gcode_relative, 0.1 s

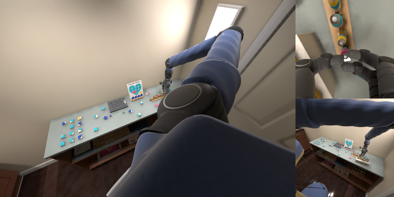R 356 -894 60, 0 0 -100, 67 -74 0, 0, tips 0 -14 158, 15 13 160, -15 2 156. Base. Head -58 48. Camera 93 -78 878, 35 -57 -75, -85 -52 0

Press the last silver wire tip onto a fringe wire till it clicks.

G91 G1 X0.2 Y-0.3 Z0.7 A0.0 B0.0 C0.0 S2.1
M100 (thumb) 0.0 -3.0 0.9
M100 (index) 0.0 2.6 0.9
M100 (middle) 0.0 1.3 0.3
